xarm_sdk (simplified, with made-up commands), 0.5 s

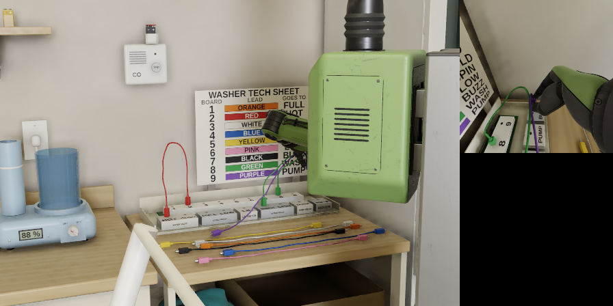R 378 -728 159, 22 -55 -81, -84 -52 13, 2, tips 15 34 124, 16 58 126, 6 44 67, -10 41 60. Base. Camera -189 1037 542, 42 -89 -19, -91 -42 -1
arm.set_servo_cartesian([377.7, -727.6, 159.3, 171.2, -35.0, -53.1])
arm.set_gripper_position(20)
arm.move_thumb(15.3, 33.6, 124.1)
arm.move_index(16.1, 57.6, 125.7)
arm.move_middle(6.3, 44.1, 67.3)
arm.move_ring(-10.1, 41.3, 59.9)
base.move(0.0, 0.0, 0.0)

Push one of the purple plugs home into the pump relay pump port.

arm.set_servo_cartesian([386.9, -730.7, 96.3, 179.3, -40.7, -57.8])
arm.set_gripper_position(0)
arm.move_thumb(15.8, 39.9, 122.6)
arm.move_index(16.8, 51.2, 124.0)
arm.move_middle(6.2, 44.0, 67.6)
arm.move_ring(-10.1, 41.3, 59.8)
